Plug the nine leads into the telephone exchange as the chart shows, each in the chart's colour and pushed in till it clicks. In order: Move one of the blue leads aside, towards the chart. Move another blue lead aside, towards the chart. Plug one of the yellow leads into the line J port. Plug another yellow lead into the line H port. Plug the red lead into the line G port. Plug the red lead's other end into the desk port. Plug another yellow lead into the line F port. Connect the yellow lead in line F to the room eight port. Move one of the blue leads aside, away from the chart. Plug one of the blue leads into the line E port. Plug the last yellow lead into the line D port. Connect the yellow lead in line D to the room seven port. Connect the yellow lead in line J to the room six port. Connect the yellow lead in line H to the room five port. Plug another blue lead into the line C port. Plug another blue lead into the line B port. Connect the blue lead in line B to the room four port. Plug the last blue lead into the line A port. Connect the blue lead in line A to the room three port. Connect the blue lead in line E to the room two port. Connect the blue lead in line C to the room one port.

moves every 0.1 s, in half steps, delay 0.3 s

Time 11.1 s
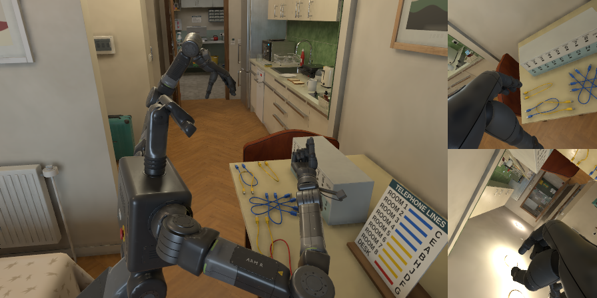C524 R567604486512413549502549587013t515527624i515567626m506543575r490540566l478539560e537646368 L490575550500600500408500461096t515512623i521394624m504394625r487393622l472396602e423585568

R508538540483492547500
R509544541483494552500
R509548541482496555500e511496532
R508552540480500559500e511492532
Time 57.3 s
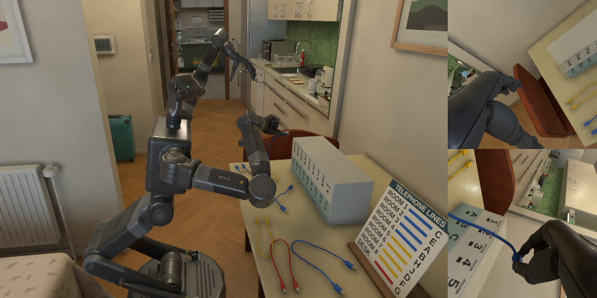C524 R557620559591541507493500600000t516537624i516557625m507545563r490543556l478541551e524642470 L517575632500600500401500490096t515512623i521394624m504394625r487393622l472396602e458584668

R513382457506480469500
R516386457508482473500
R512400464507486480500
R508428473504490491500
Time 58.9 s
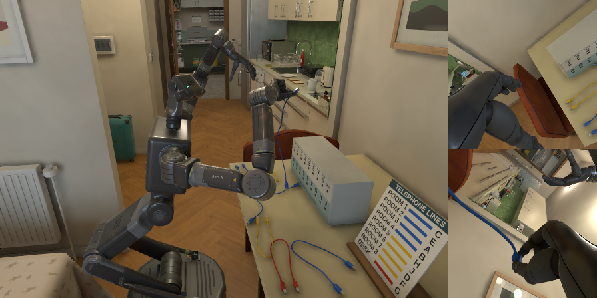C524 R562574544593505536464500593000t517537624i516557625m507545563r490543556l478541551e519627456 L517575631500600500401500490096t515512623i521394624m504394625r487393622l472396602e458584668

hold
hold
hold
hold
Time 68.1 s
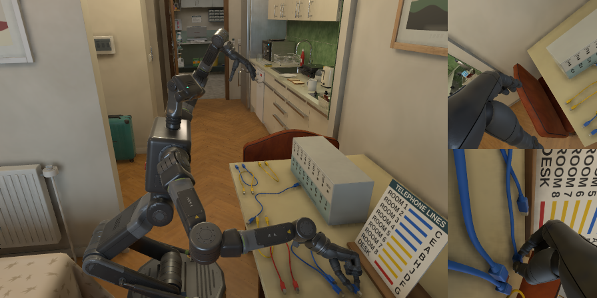C524 R588691412526566429594500534000t515537624i516557625m507545563r490543556l478541551e477654421 L517575631500600500401500490096t515512623i521394624m504394625r487393622l472396602e458585668

Ri499501500
Rt500498499i500501499
Rt500498499i500502499
Rt500494500i499505499m500500502r500499501l500499501
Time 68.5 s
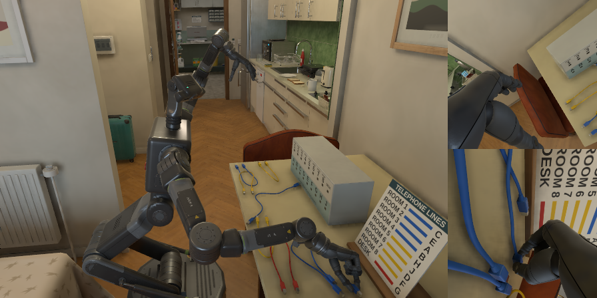C524 R587691412525566429594500534002t515535625i516559626m507545563r490543556l478541551e477654421 L517575631500600500401500490096t515512623i521394624m504394625r487393622l472396602e458585668

Rt500489501i499511500r500497503l501498503
Rt501485500i500514500m500499507r500498506l501498505
Rt501489500i500510500m500497506
Rt500494500i500505500m499499508r500500503
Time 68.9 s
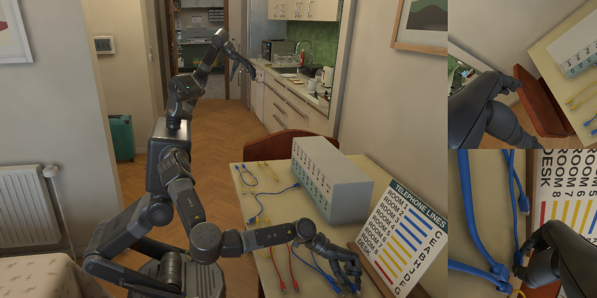C524 R587691412525566429594500534011t514529624i515565625m507545564r490541557l478540552e477655421 L517575631500600500401500490096t515512623i521394624m504394625r487393622l472396602e458585668

Rr500500502l500500502
R498492501r500500502
R498474501m500500502r500500502l500500502
R500454500505500502500r500500502
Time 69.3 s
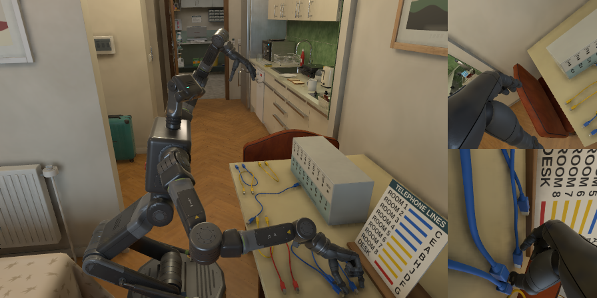C524 R587691412525566429594500534026t515519624i515575625m506543572r490540562l479539556e477655421 L517575631500600500401500490096t515512623i521394624m504394625r487393622l472396602e458585668

R501444497520500507500r500500502l500500502
R500442496534500513500t500504500i500498500r500500502
R499444494543500516500t500506500i500495500
R500454496542500514500
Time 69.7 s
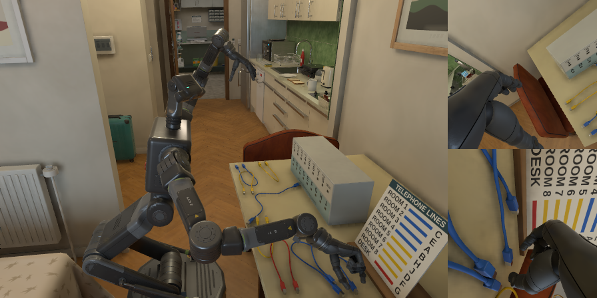C524 R588685412525569432594500534026t515518625i515575625m506543574r490540564l478539558e477653421 L517575631500600500401500490096t515512623i521394624m504394625r487393622l472396602e458585668

R499464498533500510500t500505500i500495500
R498476501520500507500i500495500
R498486501509500504500t500503499i500497499
Rt501513497i501488497m500500498r500500498l501500498
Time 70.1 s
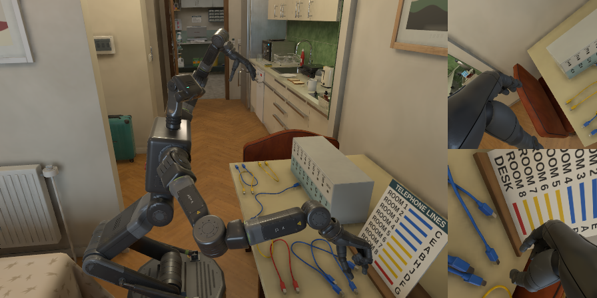C524 R588676412516588455594500534019t515524625i515571625m506543574r490540566l478539559e482648421 L517575631500600500401500490096t515512623i521394624m504394625r487393622l472396602e458585668

Rt500502500i500498500m500501500r499500500l501500500
R498496501500500500500t501508498i501492498m500500498r500500499l501500499
Rt499494501i499505501m500500501r500500501l500500501
Ri499504501m500500501
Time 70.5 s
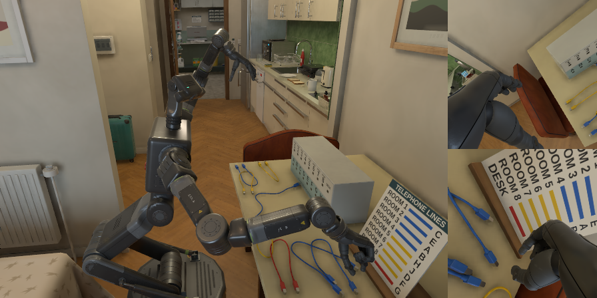C524 R588674412514591460594500534006t515532623i516563624m506543573r490540565l479539559e484648423 L517575631500600500401500490096t515512623i521394624m504394625r487393622l472396602e458585668

hold
Rt500497501
R496496502
R497494504
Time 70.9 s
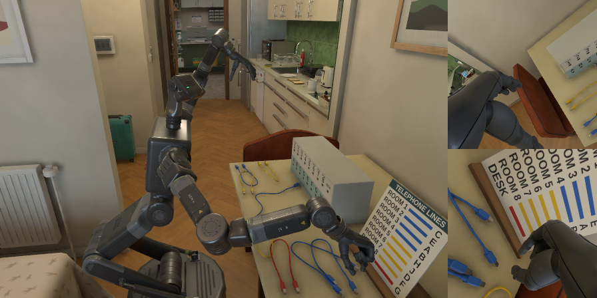C524 R588674412514591460594500534011t515528624i515566625m506543574r490540566l479539559e484648423 L517575631500600500401500490096t515512623i521394624m504394625r487393622l472396602e458585668

hold
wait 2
R487496530502496499500
R473494564503488501500
R458490595503480501500
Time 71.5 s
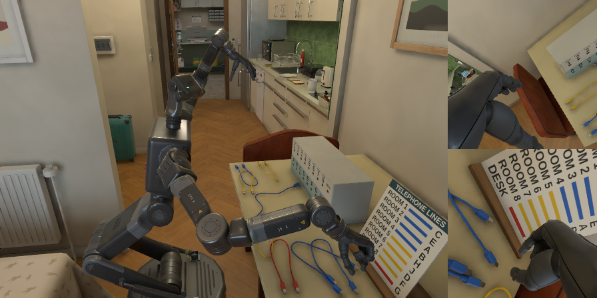C524 R588674412514591460594500534014t515526625i515567625m506543574r490540566l479539559e484648423 L517575631500600500401500490096t515512623i521394624m504394625r487393622l472396602e458585668

R450490618505474502500e467484481
R447490629506468503500
R448490628507464505500
R448492630508460507500
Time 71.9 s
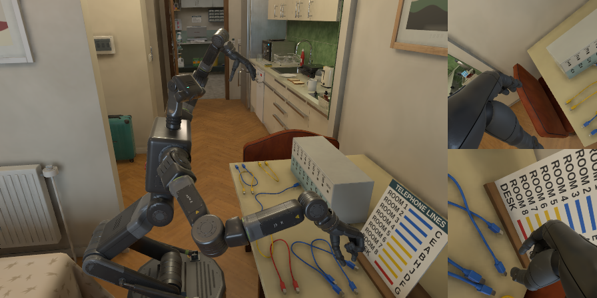C524 R583673424517591463591500541014t515526625i515567625m506543574r490540566l479539559e480647420 L517575631500600500401500490096t515512623i521394624m504394625r487393622l472396602e458585668

R448490628508458507500
R448490628508456507500
R448490630508454507500
R448490630507454508500
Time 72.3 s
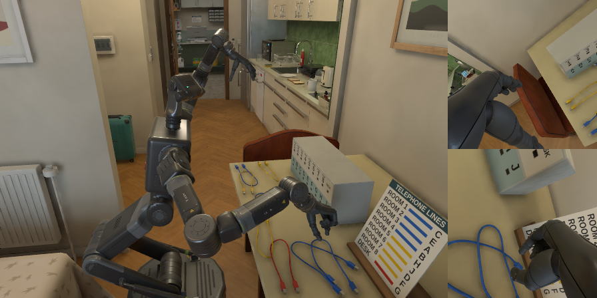C524 R572671452523593472578500563014t515526625i515567625m506543574r490540566l479539559e476645418 L517575631500600500401500490096t515512623i521394624m504394625r487393622l472396602e458584668

R451490629505454509500
R450492627505456509500
R450492627505458509500
R449496629505458509500
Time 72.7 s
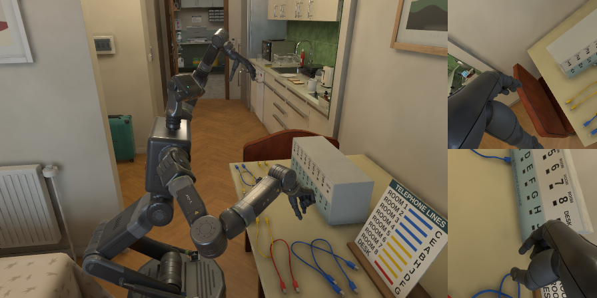C524 R560670483525596486549500587014t515526625i515567625m506543574r490540566l479539559e484651424 L517575631500600500401500490096t515512623i521394624m504394625r487393622l472396602e458584668

R452502626502462508500
R450510627502466508500e564522568
R451516624501472506500
R450520622502478504500
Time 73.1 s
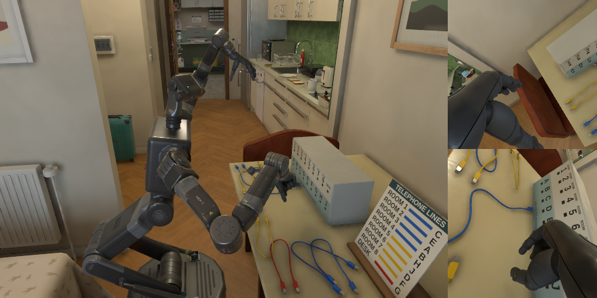C524 R551669507522597495523500597014t515527625i515567625m506543574r490540566l479539559e494655432 L517575631500600500401500490096t515512623i521394624m504394625r487393622l472396602e458584668

R452520614502486504500
R463516588501494502500
R478512555
R489516526
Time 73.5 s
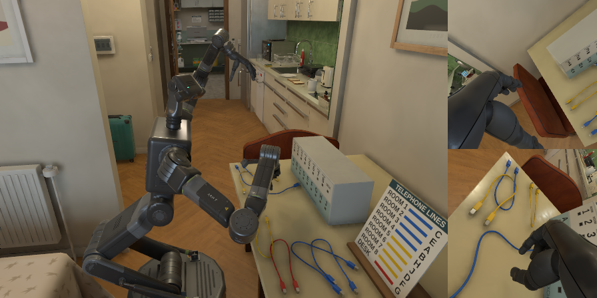C524 R540673535518598499502500600014t515527625i515567625m506543574r490540566l479539559e507660448 L517575631500600500401500490096t515512623i521394624m504394625r487393622l472396602e458585668

R496522505
R499534498
R501542497
R503546496
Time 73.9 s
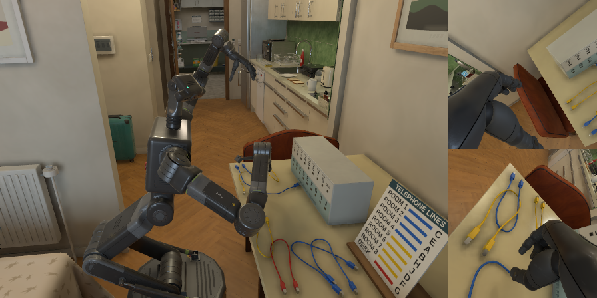C524 R535677549518598500499500600014t515527625i515567625m506543574r490540566l479539559e512664458 L517575632500600500401500490096t515512623i521394624m504394625r487393622l472396602e458585668

R501542497
R499532498
R499520498t500504500i500498500
R500508500t500507500i500496500
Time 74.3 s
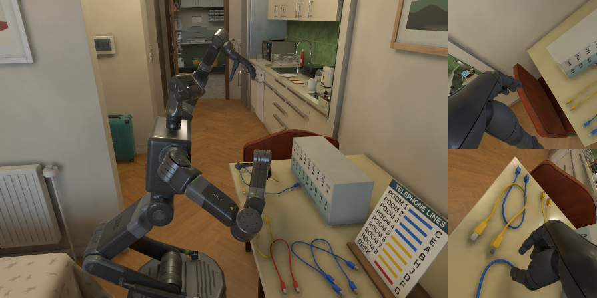C524 R535686548517598500499500600014t515527625i515567625m506543574r490540566l479539559e508669457 L517575631500600500401500490096t515512623i521394624m504394625r487393622l472396602e458585668

Ri500496500
Rt500506500i500496500
Rt500505500i500496500
Rt500505500i500496500
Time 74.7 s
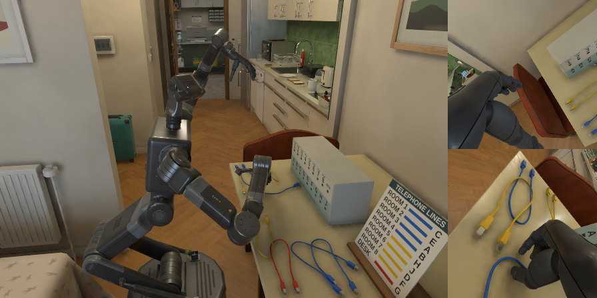C524 R536691549518598500499500600010t515530625i515565625m506543574r490540566l479539559e507670456 L517575631500600500401500490096t515512623i521394624m504394625r487393622l472396602e458585668

R499498498t500505500i500495500
Rt500506499i500495500
Rt500506499i500495500
Rt500506500i501495500
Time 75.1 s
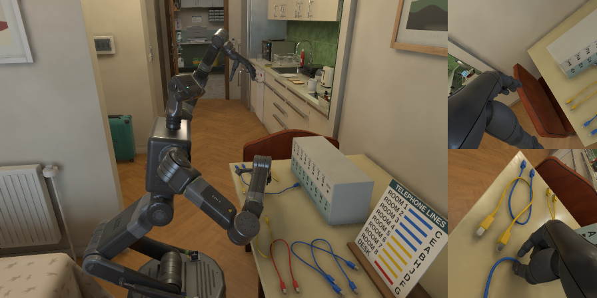C524 R536691549518598500499500600001t515536625i516560625m506543574r490540566l479539559e507670456 L517575631500600500401500490096t515512623i521394624m504394625r487393622l472396602e458585668

Ri501495500
Rt500505500i501494499
Rt500505499i501493498
Rt500504498
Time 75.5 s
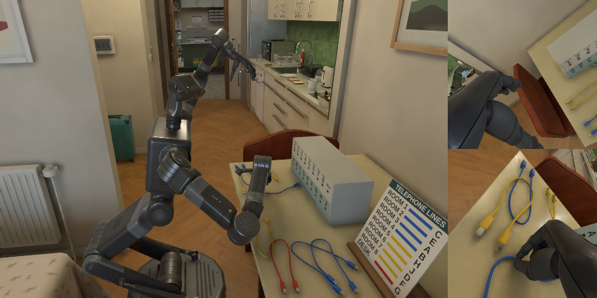C524 R536690549518598500499500600000t515542625i516555626m506543574r490540566l479539559e507670456 L517575631500600500401500490096t515512623i521394624m504394625r487393622l472396602e458585668

Rt501510496i502489496m500500498r500500499l500500499
Ri502488496m500500497r500500497l501500497
Rt501509497i502490497m500500497
R498498496m500500497r500500497
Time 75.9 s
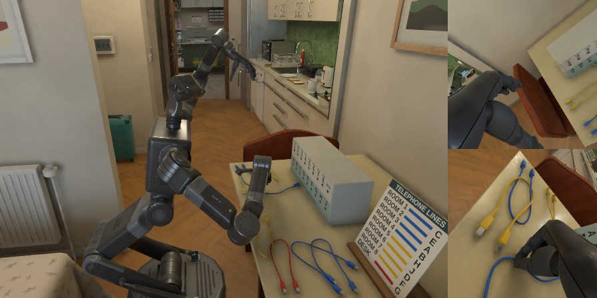C524 R536690549518598500499500600000t515543625i516554626m506543574r490540566l479539559e507670456 L517575631500600500401500490096t515512623i521394624m504394625r487393622l472396602e458585668

Ri501491497m500500497r500500497l500500498
R499500498i501491497m500500497l500500498
R499500498t501510498m500500497r500501497l500501498
Rt501510497i501491497m500500497
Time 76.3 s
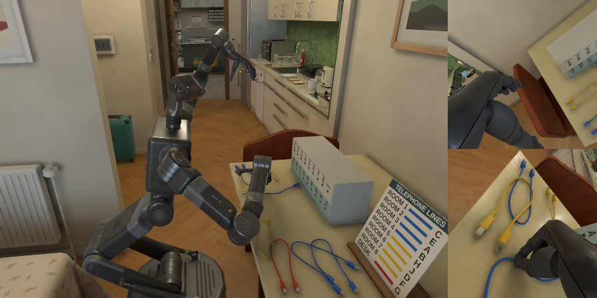C524 R536690548518598500499500600000t515543625i517552626m506544571r490540563l479539557e507670456 L517575631500600500401500490096t515512623i521394624m504394625r487393622l472396602e458585668

Rt501512496i501489496r500501498l500501498
R503498505500502500500t502514495i502487495m500501498r500501498
R506492520500506500500t502515495i502486495m500501498r500501498l500501498
R506486537500510500500t502517495i502486495m500501498r500501498
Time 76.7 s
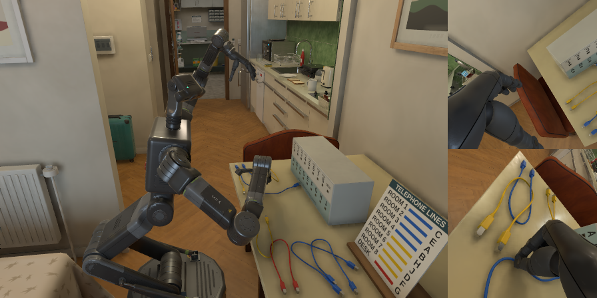C524 R536690548518598500499500600000t514542626i517552626m506544567r490541560l479540554e507670456 L517575631500600500401500490096t515512623i521394624m504394625r487393622l472396602e458585668

R510482552500516500500t503519494i503486494m500501498l500501499
R513480561502518499500t503520494i503485494r499501499l500501499
R512482564502518499500m500500499r499501499
R512488564499518498500t503518494
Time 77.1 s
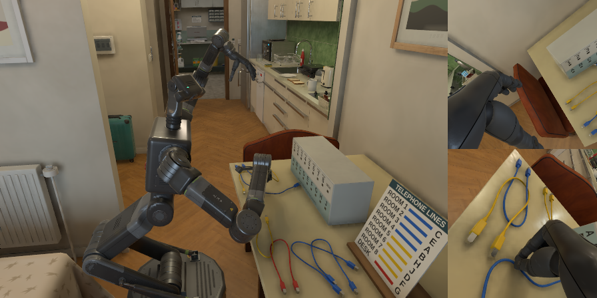C524 R537689553517599499503500600000t513541626i517550625m506545564r490542557l478541552e509670460 L517575631500600500401500490096t515512623i521394624m504394625r487393622l472396602e458585668

R509496563499516498500t503501499i500499500m500499501r500500501l501499501
R507500564502514499500m500498505r500499504l501498504
R507504564502514499500m500499507r500498506l501498505
R509506563502514499500t502505498i501497499m500499507r500498506l501498505
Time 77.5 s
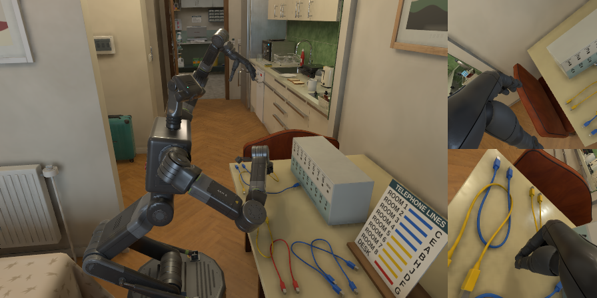C524 R540686566517598497517500599000t512542626i517551625m506545563r490543556l478542551e515670474 L517575632500600500401500490096t515512623i521394624m504394625r487393622l472396602e458585668

R506506562500514500500r500499504
R504506550500510500500m500500502
R503504535502508499500t501502499i500501500m500500501r500500501l500500501
R501500520m500500502r500500501l500500501
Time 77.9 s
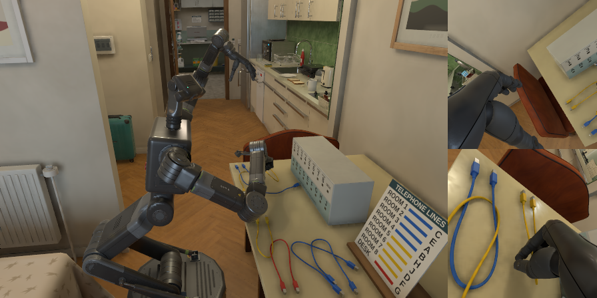C524 R542688581517598495527500596000t514540625i517551626m506544570r490541562l479540556e517670488 L517575632500600500401500490096t515512623i521394624m504394625r487393622l472396602e458584668

Rr500500502l500500501
Rl500500501
Rm500500501
hold
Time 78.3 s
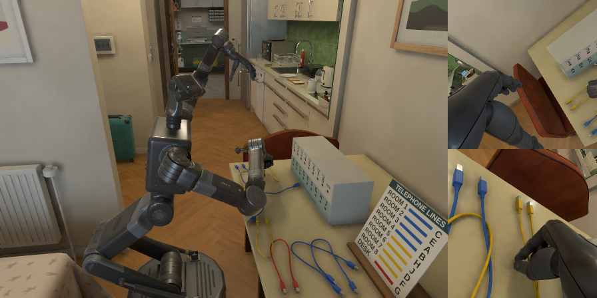C524 R543689589516599494533500594000t514539625i517550625m506543572r490540564l479539558e518669497 L517575632500600500401500490096t515512623i521394624m504394625r487393622l472396602e458584668

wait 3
Rt501502499i499504501
Rt501496500i499509502
Rt501489499i498517501
Rt501488499i498517500
Ri499511499
hold
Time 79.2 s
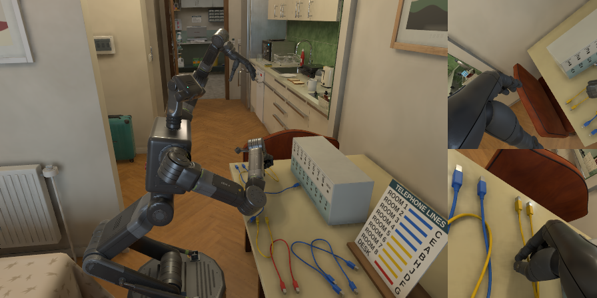C524 R543689590516599495533500594000t514538625i517551626m506543574r490540566l478539559e518669497 L517575632500600500401500490096t515512623i521394624m504394625r487393622l472396602e458584668

hold
Rt500500501i499500500
R499484498
R499460498
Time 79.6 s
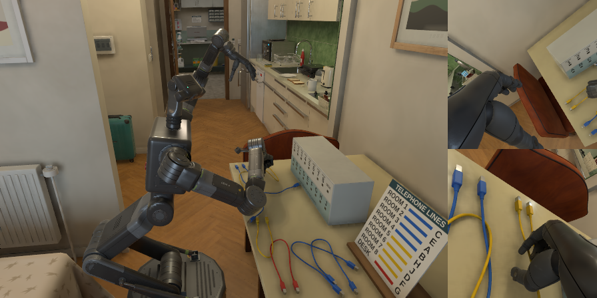C524 R543689589516599495533500594014t515527624i516567626m506543574r490540566l478539559e518669497 L517575632500600500401500490096t515512623i521394624m504394625r487393622l472396602e458584668

R497430499
R497408499
R499410498
R498432496
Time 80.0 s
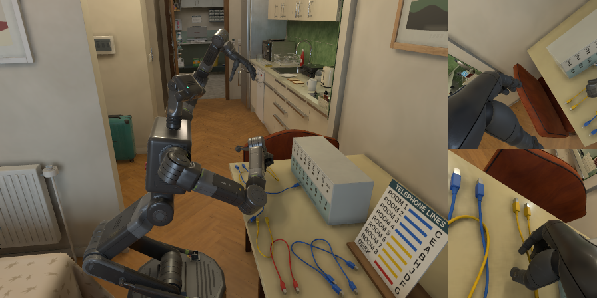C524 R543685589516599495533500594014t515526625i515567626m506543574r490540566l478539559e518668498 L517575632500600500401500490096t515512623i521394624m504394625r487393622l472396602e458584668

R498460496
R499482498
hold
hold
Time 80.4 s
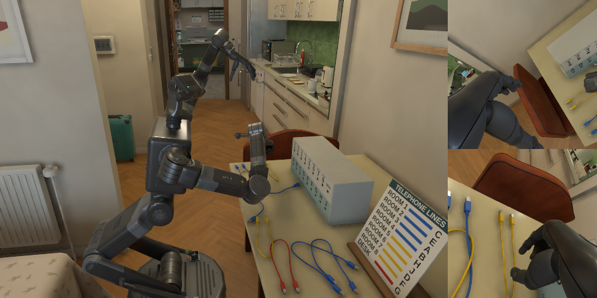C524 R543668590516598495533499595014t515527625i515567626m506543574r490540566l478539559e522658501 L517575632500600500401500490096t515512623i521394624m504394625r487393622l472396602e458584668

hold
R495498469499490498500
R491498437498476496500
R492498409499462494500
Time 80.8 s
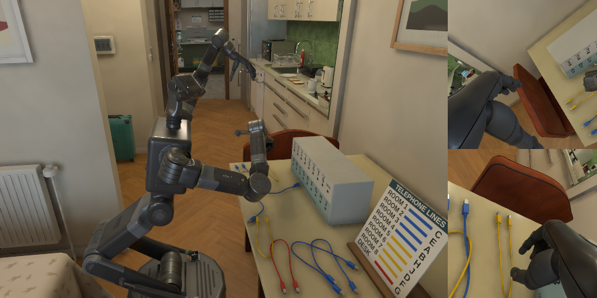C524 R543666590516599495533500594014t515527625i515567626m506543574r490540566l478539559e523657502 L517575632500600500401500490096t515512623i521394624m504394625r487393622l472396602e458584668

R490498401501452493500
R489498404501446493500
R489498413499444494500
R490498419499444494500
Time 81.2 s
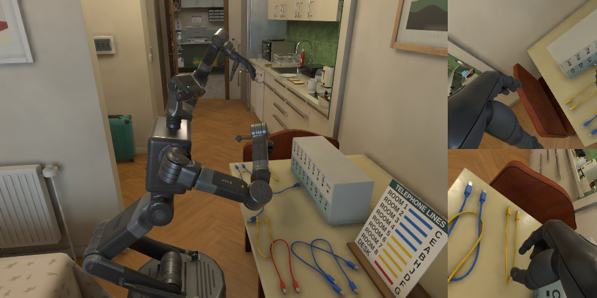C524 R541666573522598499508499600014t515527625i515567626m506543574r490540566l478539559e522660485 L517575631500600500401500490096t515512623i521394624m504394625r487393622l472396602e458584668

R491500421501444493500
R492500422502446492500
R492498422503446494500
R493498424503446494500
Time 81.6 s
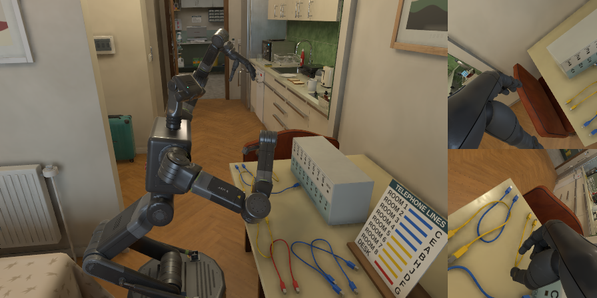C524 R540666558525596507472500596014t515527625i515567626m506543574r490540566l478539559e519662473 L517575632500600500401500490096t515512623i521394624m504394625r487393622l472396602e458585668

R494500426504446495500
R493500424504446495500
R493500424504444495500e488482461
R494502421504444495500e488466452
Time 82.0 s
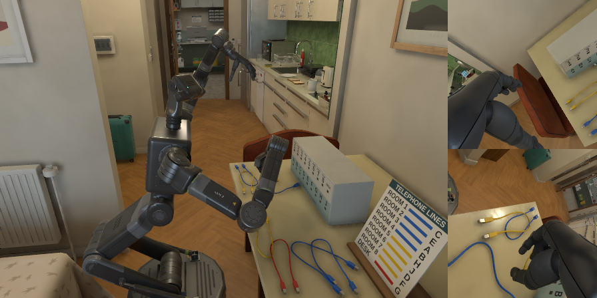C524 R538666542525595521437500577014t515527625i515567626m506543574r490540566l478539559e514662462 L517575631500600500401500490096t515512623i521394624m504394625r487393622l472396602e458585668

R496504416505446497500e486458449
R494510412505446497500e481454447
R493514406505446497500e477450444
R492520397504452500500e470446441
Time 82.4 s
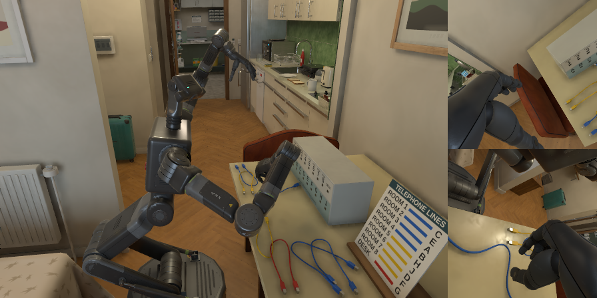C524 R537667526517593533411500546014t515527625i515567626m506543574r490540566l478539559e511659452 L517575631500600500401500490096t515512623i521394624m504394625r487393622l472396602e458585668

R492526393504460500500e463448440
R493522415502478499500e465458453
R492516443500492500500e473472467
R496508475500498500500e487486484
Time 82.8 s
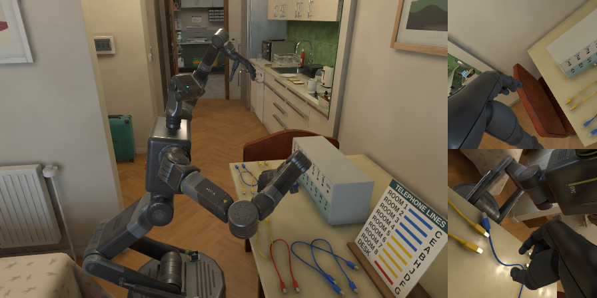C524 R535671506504591541401500511014t515527625i515567626m506543574r490540566l478539559e506648440 L517575631500600500401500490096t515512623i521394624m504394625r487393622l472396602e458585668

R499502494
hold
hold
hold
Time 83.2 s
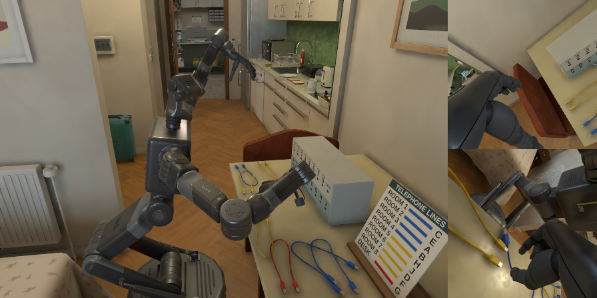C524 R534674495502590543400500504014t515527625i515567626m506543574r490540566l478539559e500642432 L517575631500600500401500490096t515512623i521394624m504394625r487393622l472396602e458585668

hold
R499510498511498499500t500503500i500497500
R498524496522498499500
R497534495530496500500
R498538496534496500500
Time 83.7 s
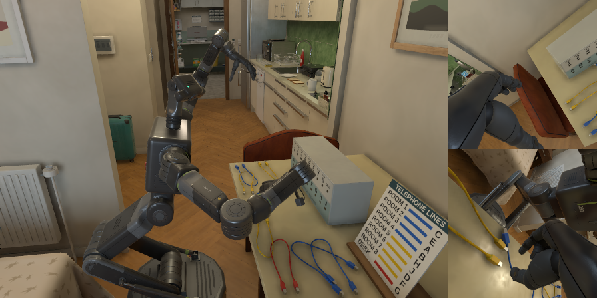C524 R534674495502590543400500504014t515527625i515567626m506543574r490540566l478539559e499642432 L517575631500600500401500490096t515512623i521394624m504394625r487393622l472396602e458584668

R498542496536496499500
R496542497533496498500
R496540497524496498500
R499534498515498499500
